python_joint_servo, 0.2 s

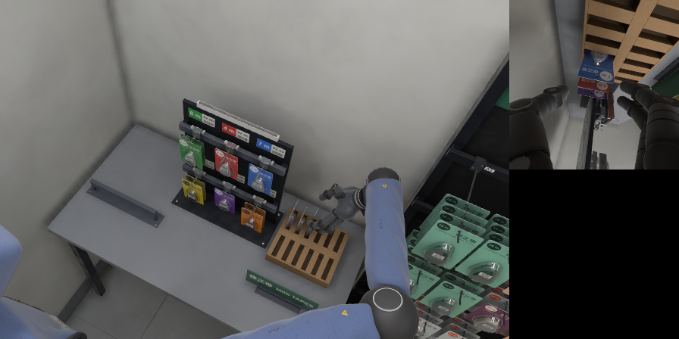R joints 105 51 -124 75 -54 44 -67, 871 -428 174, -1 54 -84, -99 -14 -8, 87, tips 0 -56 176, 15 54 178, -15 54 178. Torso joints 630. Base. Camera 31 -492 1533, 53 20 -82, 45 -89 8
arm.servo_j([1.836, 0.891, -2.162, 1.313, -0.948, 0.764, -1.174])
arm.gripper.move(0.087)
arm.move_thumb(0.000, -0.056, 0.176)
arm.move_index(0.015, 0.054, 0.178)
arm.move_middle(-0.015, 0.054, 0.178)
torso.move(0.630)
base.move(0.000, 0.000, 0.000)

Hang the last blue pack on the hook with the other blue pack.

arm.servo_j([1.836, 0.888, -2.164, 1.313, -0.950, 0.760, -1.173])
arm.move_thumb(0.000, -0.055, 0.176)
